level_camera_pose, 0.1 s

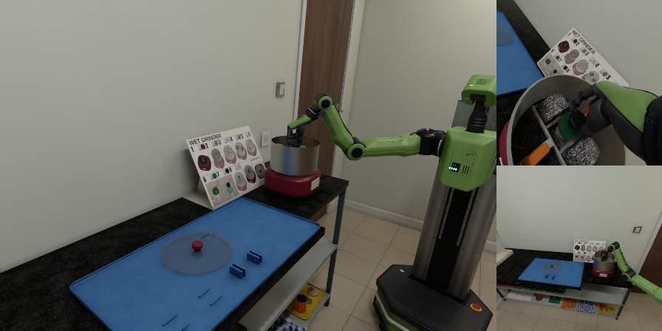R 221 344 1308, 0 100 0, -99 0 17, 11, tips -5 29 124, 35 64 126, 6 44 70, -10 41 62. Base. Camera 569, 1 33 95, 100 -3 0
R555586577500600500401500517011t500500500i500500500m500500500r500500500 B500500500

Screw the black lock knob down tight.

R555586577500600500401500517000t511514499i492486496m500500499
